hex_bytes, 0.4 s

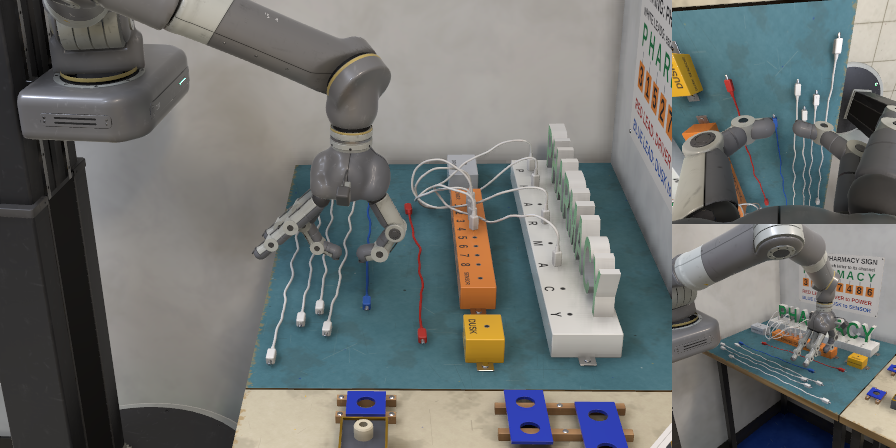R -3 740 1409, -4 100 -2, -98 -4 17, 21, tips 0 -24 158, 30 125 156, 0 21 160, -30 125 157. Base. Camera 1660, -1 44 90, 100 3 0

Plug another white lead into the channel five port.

8B7962B5478A7C572ADC4800800800800800800800800800800800800800800800
